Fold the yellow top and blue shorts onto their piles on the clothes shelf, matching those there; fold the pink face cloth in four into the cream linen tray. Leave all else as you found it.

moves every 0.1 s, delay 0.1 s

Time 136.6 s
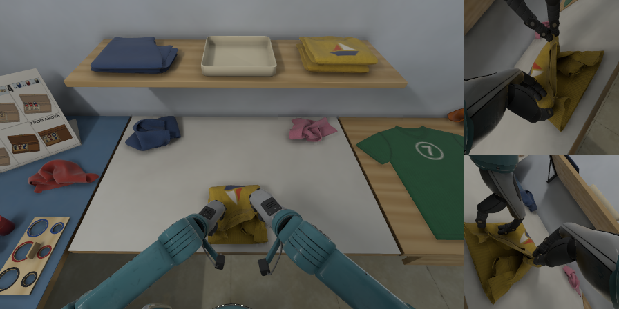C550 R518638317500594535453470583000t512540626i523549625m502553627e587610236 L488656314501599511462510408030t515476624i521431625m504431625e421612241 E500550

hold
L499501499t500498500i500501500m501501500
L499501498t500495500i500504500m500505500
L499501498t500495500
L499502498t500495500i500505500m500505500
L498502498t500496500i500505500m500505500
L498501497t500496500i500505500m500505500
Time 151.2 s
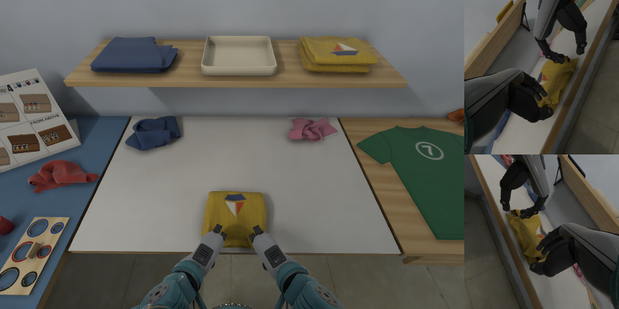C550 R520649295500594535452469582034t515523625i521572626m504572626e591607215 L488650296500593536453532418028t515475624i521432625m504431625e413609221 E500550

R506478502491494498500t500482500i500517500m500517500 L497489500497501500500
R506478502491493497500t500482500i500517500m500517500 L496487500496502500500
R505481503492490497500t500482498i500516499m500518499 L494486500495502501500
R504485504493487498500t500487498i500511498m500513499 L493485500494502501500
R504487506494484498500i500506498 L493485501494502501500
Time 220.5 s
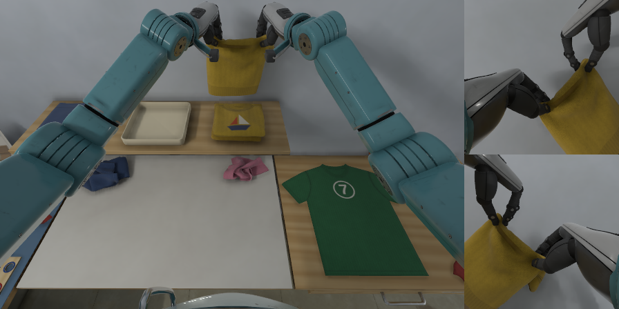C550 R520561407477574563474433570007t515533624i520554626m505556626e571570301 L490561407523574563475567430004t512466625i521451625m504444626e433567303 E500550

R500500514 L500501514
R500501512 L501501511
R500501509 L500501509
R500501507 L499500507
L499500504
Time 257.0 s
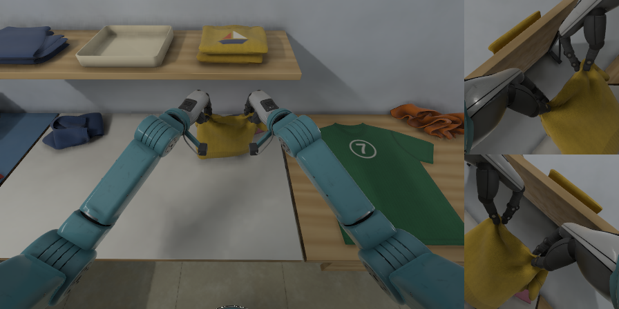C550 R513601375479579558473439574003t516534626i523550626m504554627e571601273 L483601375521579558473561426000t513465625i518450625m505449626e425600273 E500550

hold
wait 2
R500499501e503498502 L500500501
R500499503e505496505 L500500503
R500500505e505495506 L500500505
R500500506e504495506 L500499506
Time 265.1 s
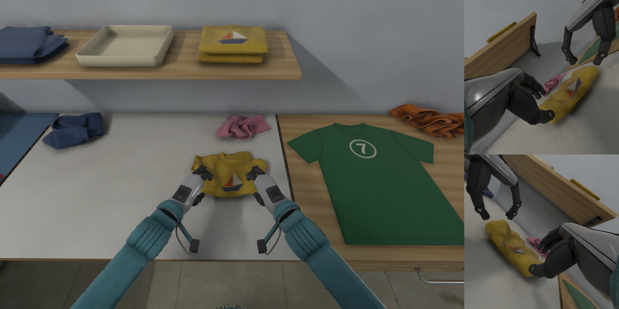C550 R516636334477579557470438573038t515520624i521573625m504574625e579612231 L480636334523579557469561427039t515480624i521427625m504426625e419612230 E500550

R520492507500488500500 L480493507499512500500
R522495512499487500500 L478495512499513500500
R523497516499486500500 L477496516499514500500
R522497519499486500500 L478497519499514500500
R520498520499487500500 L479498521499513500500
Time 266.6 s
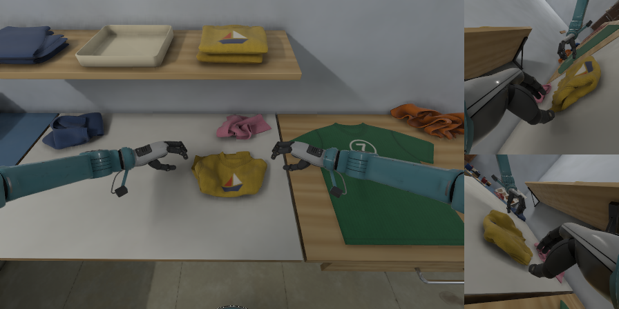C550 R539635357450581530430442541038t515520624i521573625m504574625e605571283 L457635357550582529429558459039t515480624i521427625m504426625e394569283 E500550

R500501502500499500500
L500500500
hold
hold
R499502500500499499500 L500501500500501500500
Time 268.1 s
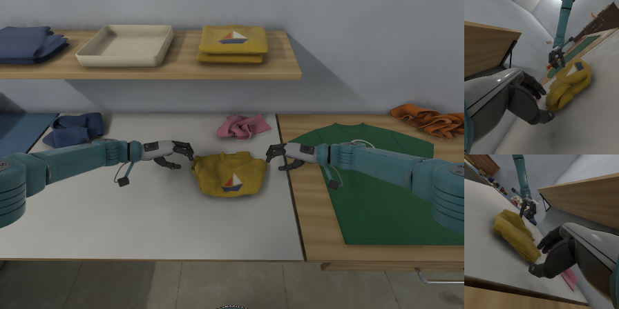C550 R536642360448583519422445528038t515520624i521573625m504574625e592574290 L461639360552583517421555473039t515480624i521427625m504426625e407571291 E500550

R490506502500498499500 L511504501500503500500
R490506501 L512504502500502500500
R490504502 L513504502
R491503502 L511504502
R494503501 L507503501
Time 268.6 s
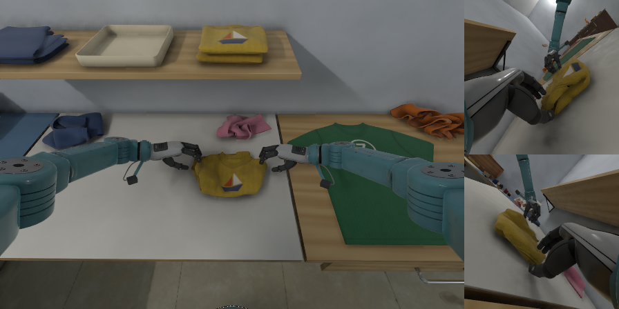C550 R531644360448584517420446526038t515520624i521573625m504574625e584576292 L467641360553584514419555477039t515480624i521427625m504426625e416574294 E500550

R496502500 L504501501
hold
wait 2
R499501500t500505500i500495500m500495500 L502501500t500496500i500504500m500505500
R497502501 L504502500
R495503501500499500500t500505500i500495500m500495500 L505503500t500496500i500504500m500505500
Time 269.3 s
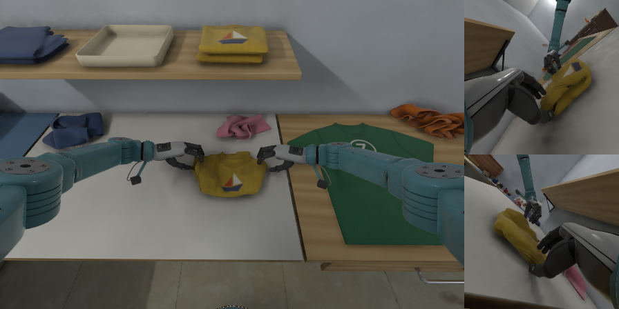C550 R529645361449584517420446527036t515522624i521572625m504573625e582577293 L469642361553584515419555477037t515480624i521428625m504427625e418575294 E500550

R495503501t500504500i500495500m500495500 L505503501t500497500i500504500m500505500
R495503500t500504500i500495500m500495500 L505503501t500497500i500504500m500505500
R495503500t500504500i500495500m500495500 L505503501t500497500i500504500m500505500
R495502500t500503500i500495500m500495500 L505503500t500497500i500504500m500505500
R495503500t500503500i500495500m500495500 L505502500t500497500i500504500m500505500
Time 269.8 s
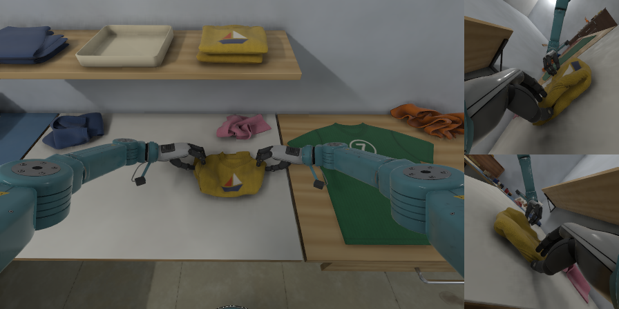C550 R527646361448584517420446526019t515530624i521564625m504564626e578578293 L471643361553584515420555477024t515474624i521435625m504436625e422577294 E500550

R495503501t500503500i500495500m500494500 L504502501500499501500t500496500i500505500m500505500
R495503501t500503501i500495500m500494500 L504502501i500505500m500505500
Rt500502501i500494500m500494500 L503502500t500496500i500505500m500505500
Rt500503501i500494500m500494500 Lt500496500i500505500m500505500
Rt500504500i500493499m500494499 Lt500496500i500505500m500505500
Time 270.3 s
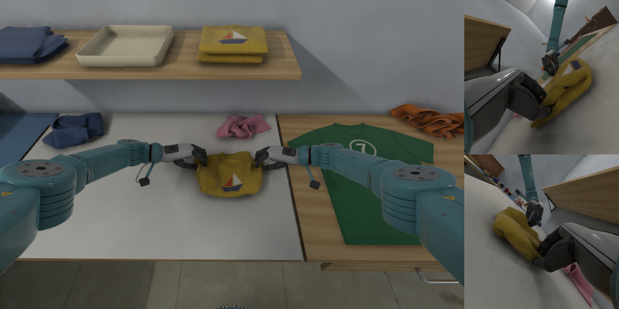C550 R525647361448584517420446526005t515536624i521557626m504556626e575579293 L474645361552584515419554476012t515470624i521442625m504444625e422577294 E500550

Rt500501500i500492499m500493499 L500500501t500496500i500505500m500506500
Rt500500499i500491498m500493499 Lt500496500i500506500m500506500
Rt501510497m500495497 Lt500495500i500506499m500506499
Rt502518494i498488495m501494496 Lt500494500i500507498
Rt502524491i498485493m501492495 Lt500496500i500504499m500502499
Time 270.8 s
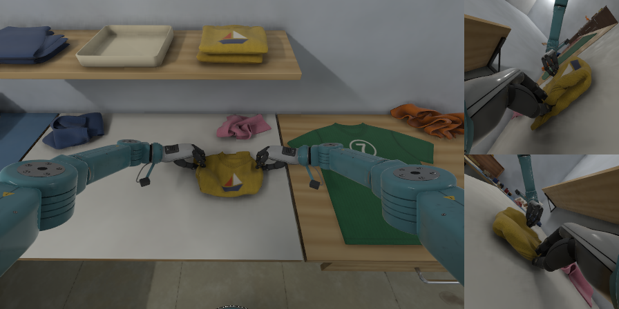C550 R525647361448584517420446526001t515536625i522553627m504551627e575579293 L474645361552584515419554476002t515466625i521447626m504450626e423577294 E500550

Lt500489497i499507498m501505498
Lt501482493i498513495m501507496
Lt502476491i498516493m501509495
hold
hold
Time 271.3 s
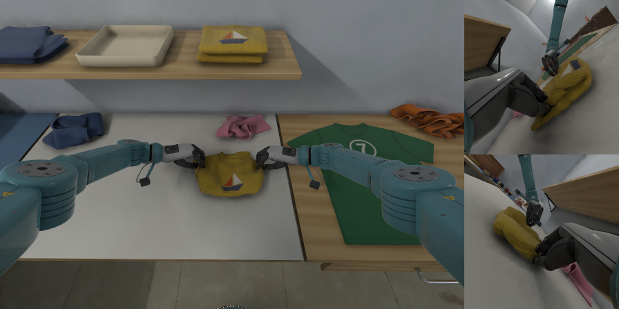C550 R525647361448584517420446526000t515538625i523553626m504552626e575579293 L474645361552584515419554476000t515465625i521450626m504452626e423577294 E500550

hold
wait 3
R500497499 L499497500
R500493498 L499493499
R501487498 L499488498501501500500
R501483497500500501500 L499485496
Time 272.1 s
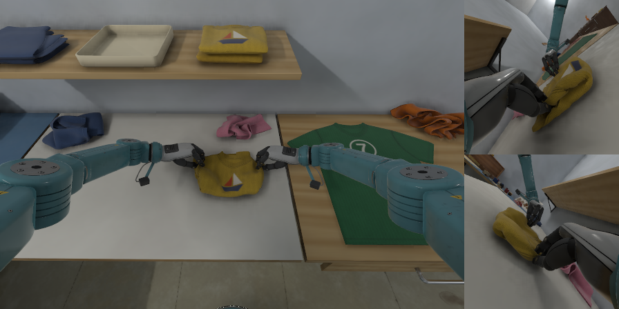C550 R525646361449584517420446526000t515538624i524553626m504552626e579578293 L474644361552584515419554476000t514465625i519450625m503452626e420576294 E500550

R501481495 L498484495500500499500
R501481495 L499484494
R501482494 L499484494
R501483493 L499484493
R501483492 L499485492
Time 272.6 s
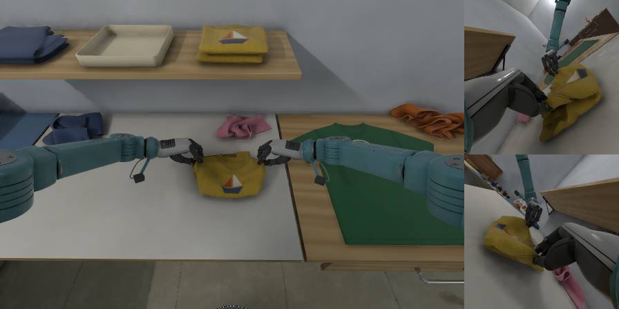C550 R525637359448584517420445526000t515538624i524553626m504551626e591571292 L473635358552584515420555477000t514465625i519450626m503452626e409569293 E500550

R500484491 L500486492
R500487492 L500489493
R500491495 L500492495
R500495497 L500496497
R500498499
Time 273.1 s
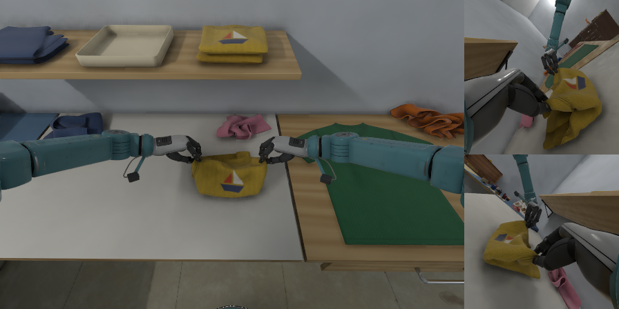C550 R525630355448584517420445526000t515538624i524553626m504551626e599566290 L473629355552584515419555477000t514465625i519450626m503452626e401564291 E500550

L500500500500501500500
hold
hold
hold
hold
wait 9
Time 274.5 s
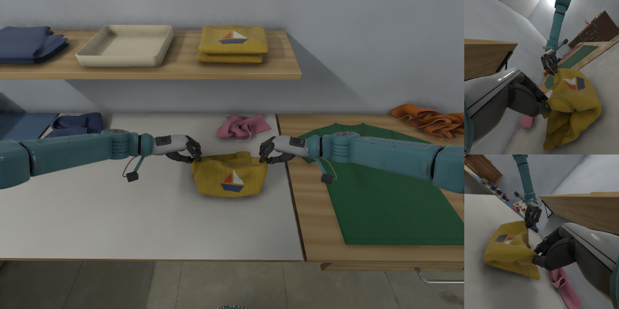C550 R525629354448584517421445526000t515538624i524553626m504551626e599565290 L473629354553584515419555478000t514465625i519450625m503452626e401564291 E500550

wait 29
R501496497502500500500 L499496497502500500500
R502491494504500500500 L498491494504500500500
R503485490506500500500 L496486490507499500500
R503483487509500500500 L495484487509500500500
R503483484511500500500 L494484484510500500500
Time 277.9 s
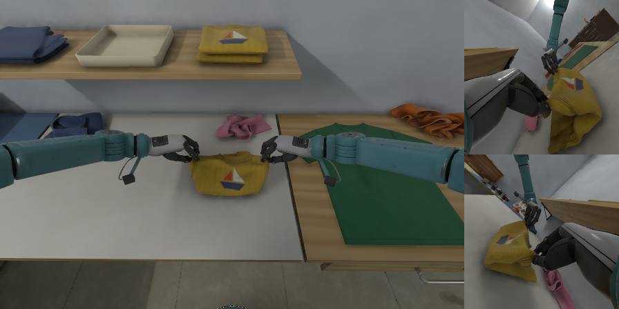C550 R526625352448582522420444522000t515538624i524553626m504551626e604564288 L472624352552582521419556481000t514465625i519450626m503452626e397562289 E500550

R503484482512500500500 L495484482512500500500
R503487481513500500500 L495488481513500500500
R503491481513500500500 L496492481513500499500
R503495481513499500500 L496495481513500499500
R503496482513499500500 L496496482513500500500
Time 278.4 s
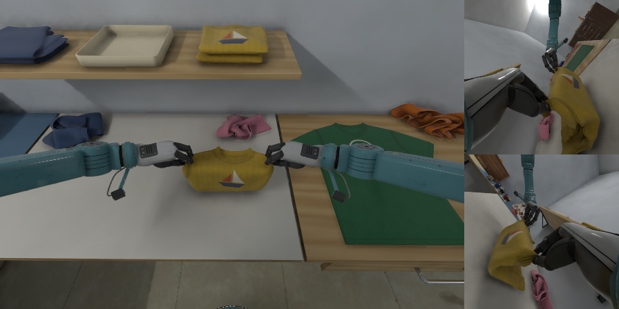C550 R528618343449575541420440509000t516539624i524553626m504551626e615565277 L469618343553576539420559494000t514465625i519450626m503452626e385562278 E500550

R502497482513500500500 L496497482513500500500
R502498482513500501500 L497498481513501500500
R503500480514500501500t502521492 L497499480514500500500
R503501478514500500500 L497501479514500500500
R502503476513500500500 L497503476513500500500e493510476
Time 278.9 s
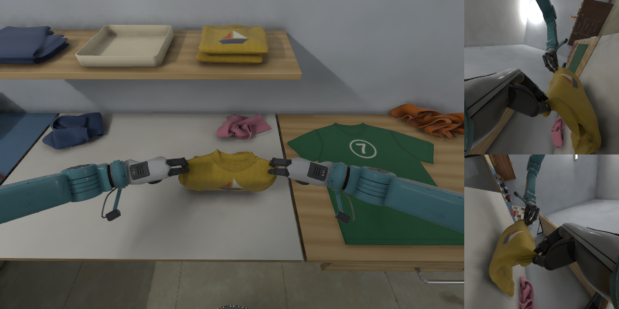C550 R529616335448565556420439496000t516539624i524553626m504551626e620572264 L468616335552565555419559507000t514465625i519449626m503452626e379567266 E500550

R502505475513500500500 L497505475513500500500e494509476
R502506476512500500500 L497506476512500500500
R502506479510500500500 L498506479510500500500
R501506484507500500500 L498506484507500500500
R501505488505500500500e501503490 L499505488505500500500
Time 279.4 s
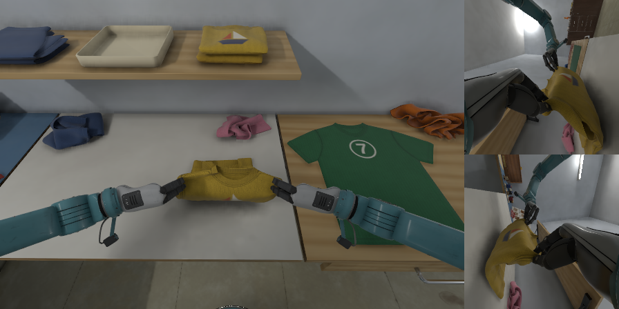C550 R530619322448550570420442482000t516540624i524554626m504551626e621579250 L467618322552551568419556520000t515464625i519449626m503452626e376573254 E500550

R501502493503500500500 L499502493503500500500
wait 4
L500500501500500500500
hold
hold
hold
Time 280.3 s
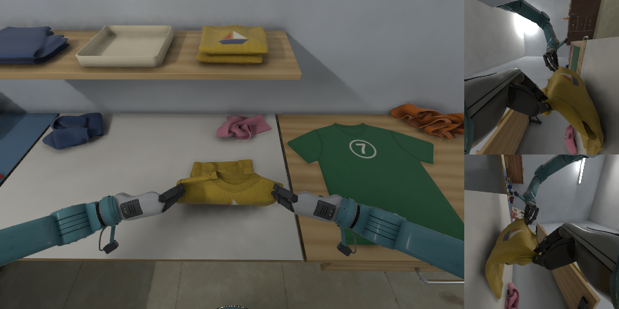C550 R530619320448547571420443480000t516540624i524554626m504551626e622580247 L467619320553548570420555522000t515464625i519449626m503452626e375574250 E500550

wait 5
R500501497502500500500 L499502497501500500500
R499502492503500500500 L500503492503500500500
R499504487505500500500 L500503488506500500500
R499505484507500500500 L501504485507500500500
R499506481509499499500 L501506482509500500500
R499506479510499499500 L501507479511500500500
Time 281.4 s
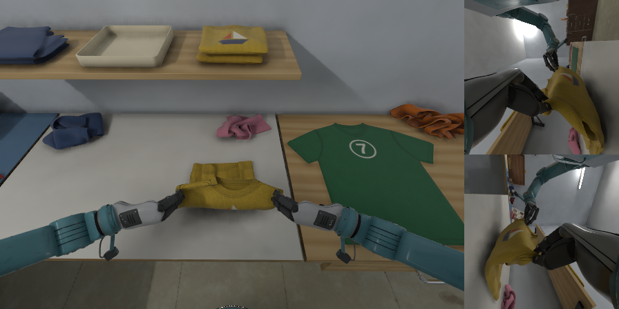C550 R529621315448542575420445476000t516540624i524554626m504551626e621582242 L467620315553543573420553526000t515464625i519449626m503452626e375576246 E500550

R500507479511500500500 L501508478512500500500
R500509479512500500500 L500509479512500500500
R500510480513500500500 L500510481512500500500
R500510481512500500500 L500510481512500500500
R500510482512500500500 L500510482512500500500
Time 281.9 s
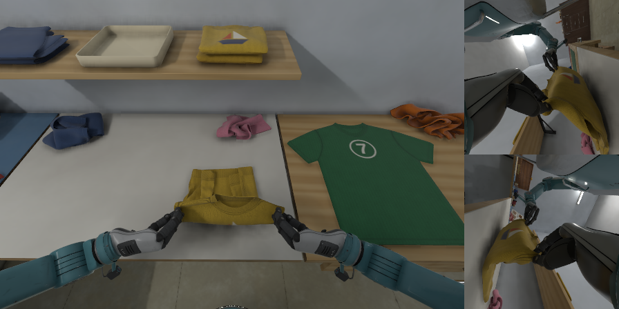C550 R529623306448528581420451466000t516540624i524554626m504551626e619586233 L467624306553529580420547536000t515464625i519449626m503452626e377580238 E500550

R500510483512500500500 L499510484512500500500
R500510486512500500500 L500510486512500500500
R501510488512500500500 L500510488512500500500
R500510490512500500500 L500510490512500500500
R500510491512500500500 L500510491512500500500
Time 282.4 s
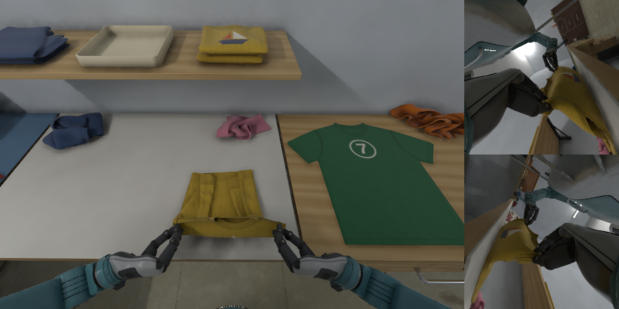C550 R529628297448507585420460455000t516540624i524554626m504551626e615591226 L467629297553508585420537546000t515464625i519449626m503453626e380586233 E500550

R500509493512500500500 L500509492512500500500
R500508494511500500500 L499508494511500500500
R500507495510500499500 L499507496510500500500
R501506497508500499500 L500506497508500500500
R501505498506500500500 L500505498506500501500
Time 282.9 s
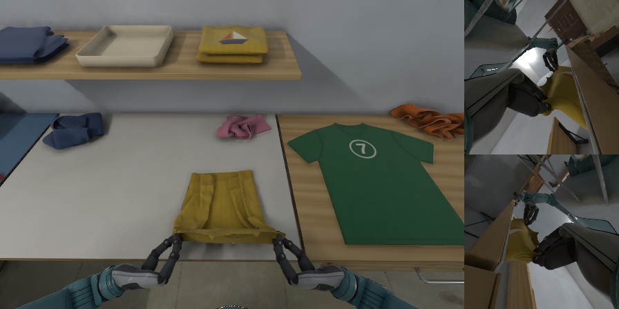C550 R529632293448491585420469448000t516540624i524554626m504551626e610596224 L467632293553492585420528553000t515464625i519449626m503453625e385591231 E500550

R500503499505500500500 L500503499504500501500
L500501500503500500500
hold
hold
R501500500
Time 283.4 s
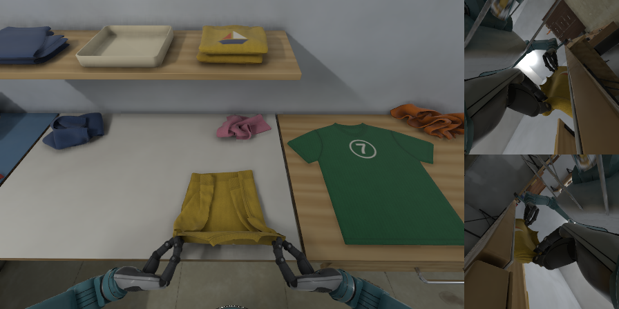C550 R529633292448483584420474445000t516540624i524554626m504551626e608598224 L467633293553484583420523555000t515464625i519449626m503453625e387593231 E500550

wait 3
L498500500
L497500499499499500500t502485494i501510496m501501498
L497500499t501499498i502494500m500488500
L498499499t500511500i502485501m501481501
L497499500t500514500i501482499m500479500
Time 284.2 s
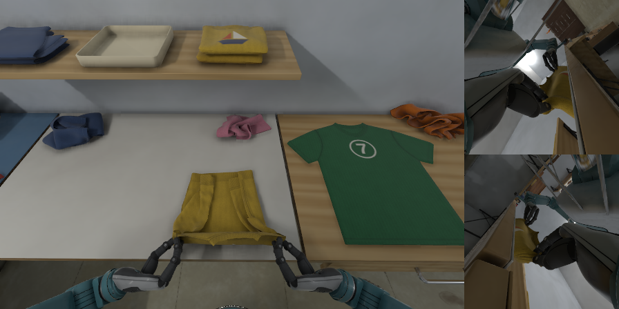C550 R529633292448484584420474445000t516540624i524554626m504551626e608598225 L466633292552485584419523554003t516463624i520445626m504446625e386592230 E500550

Lm500487500
L498500499i500494499
L498500499m500499500
hold
hold
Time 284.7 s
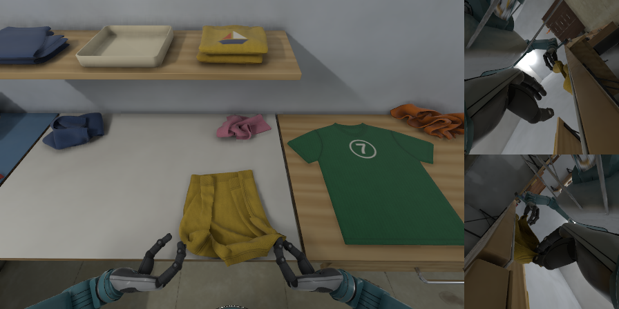C550 R529633292448484584420474445000t516540624i524554626m504551626e608597224 L465633292552485584419523554033t516477624i521430625m504429626e385592230 E500550

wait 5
L499499500t500501500i500499500m500499500
L494499499499500500500t500506500i500493500m500494500
L489498498498500500500t500512500i500488500m500488500
L485497498497500500500t500516500i500484500m500484500
L483497498496500500500t500518500i500483500m500483500
L485496498495500500500t500518500i500484500m500483499
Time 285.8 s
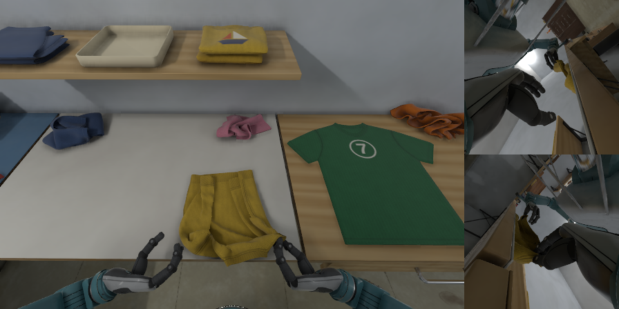C550 R529633292448484584420474445000t516540624i524554626m504551626e608597224 L461632292552487584419525554055t515488624i521418625m504418626e383589229 E500550

L488494499493500500500i500489500
L491493500491500500500m500494500e487484503
L492491501490500500500
L493490503488500500500
R500500500 L494488504487500500500
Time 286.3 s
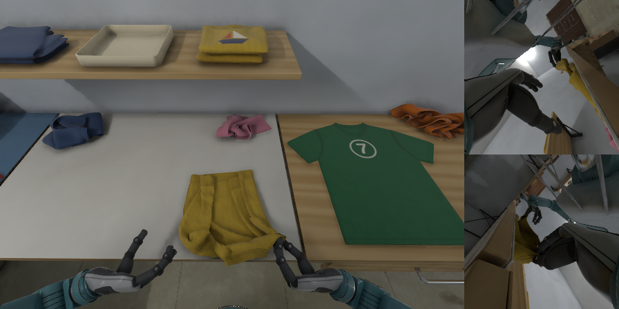C550 R529633292448484584420474445000t516540624i524554626m504551626e608597224 L455630291552498585419531550090t515506624i521401625m504401625e377581230 E500550

L495487505486500500500
L495486507485500500500
L496485509484500500500
L498485509484500500500
L501486512484500500500
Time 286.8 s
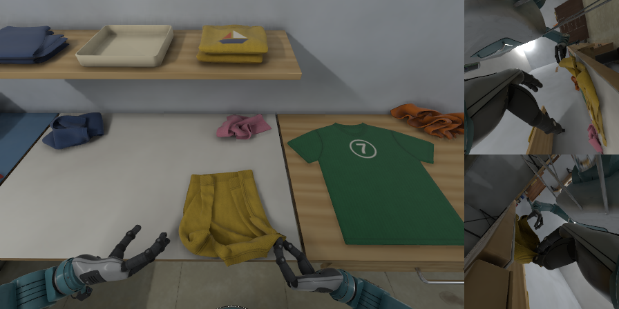C550 R529633292448484584420474445000t516540624i524554626m504551626e608597224 L452623294552522582419544539091t515506624i521401626m504400626e371570232 E500550

L503485516485500499500
L505485521485500500500
L507484525484500500500
L509485528484500500500
L510487528485500500500
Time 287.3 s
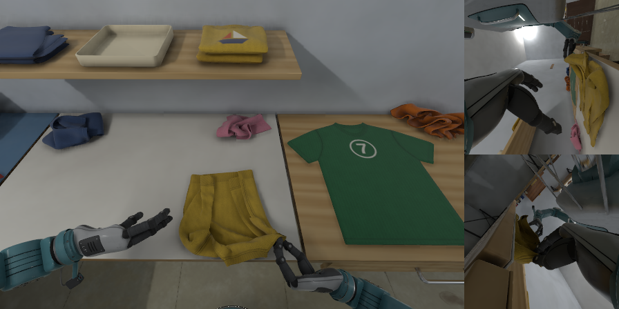C550 R529633292448484584420474445000t516540624i524554626m504551626e608597224 L454617302552543574419552527091t515506624i521401626m504400626e368563237 E500550

L511491527485499500500
L512494525485499502500
L514497522486497505500
L516499521488495509500
L517501519490495510500
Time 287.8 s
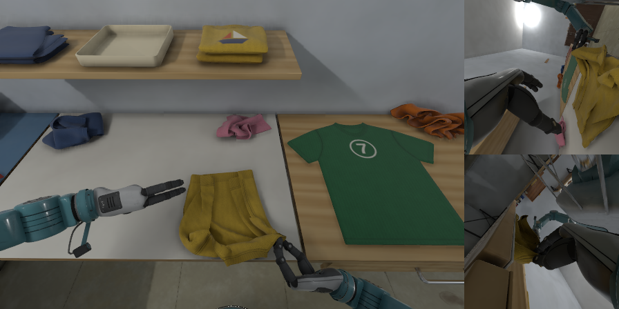C550 R529633292448484584420474445000t516540624i524554626m504551626e608597224 L460613316549564559417555509091t515506624i521401626m504400626e370563248 E500550

L518502518491495509500
L520504517491495509500
L522505518490494510500
L522507518490494511500
L522509518490495512500
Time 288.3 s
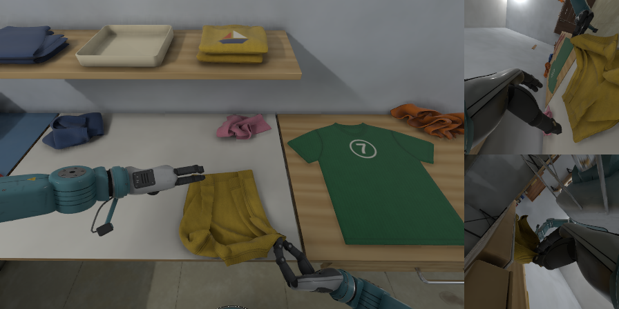C550 R529633292448484584420474445000t516540624i524554626m504551626e608597224 L469615325533579551409541494091t515506624i521401626m504400626e376555269 E500550

L523510518489495512500
L524511518490495511500
L524512517491495510500
L523512516493497509500
L521513515495498508500
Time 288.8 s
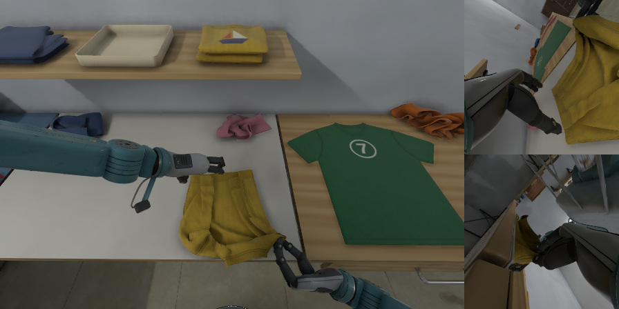C550 R529633292448484584420474445000t516540624i524554626m504551626e608597224 L481622335509593536404518478091t515506624i521401626m504400626e397541293 E500550

L519516514497499507500
L518517512498500506500
L517517511498500504500
L515516509498500503500
L512515508499500503500
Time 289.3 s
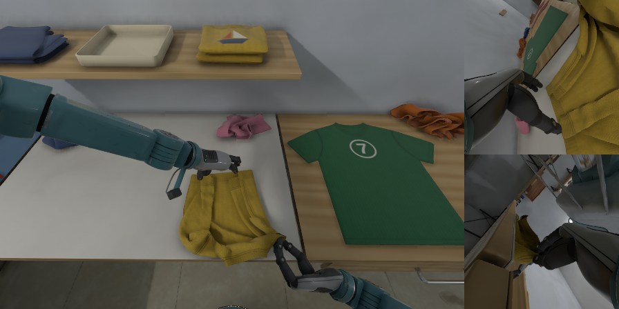C550 R529633292448484584420474445000t516540624i524554626m504551626e608597224 L490629341498595531403506476091t515506624i521401626m504400626e417537303 E500550

L510512507499500503500
L508510505499500503500
L506506503
hold
hold
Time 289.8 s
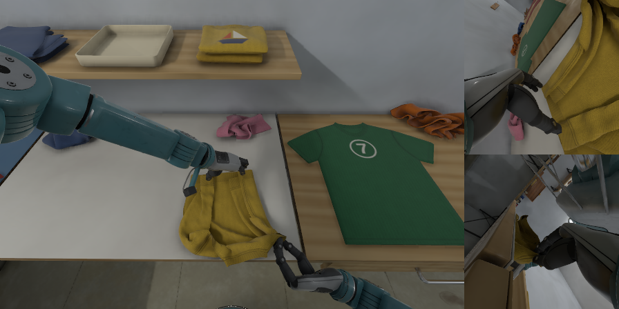C550 R529633292448484584420474445000t516540624i524554626m504551626e608597224 L495636345493596528403500476091t515506624i521401626m504400626e428539306 E500550

L499500500
hold
L500502500
L500506500
L500510500
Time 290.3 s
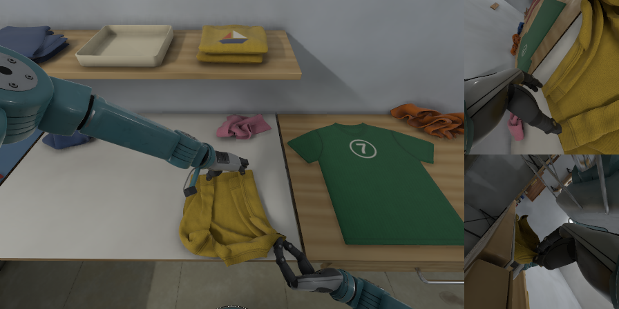C550 R529633292448484584420474445000t516540624i524554626m504551626e608597224 L495636345493596528403500476091t515506624i521401626m504400626e428539306 E500550

L500513500
L500514500
L501513500
L500510500
L500505500
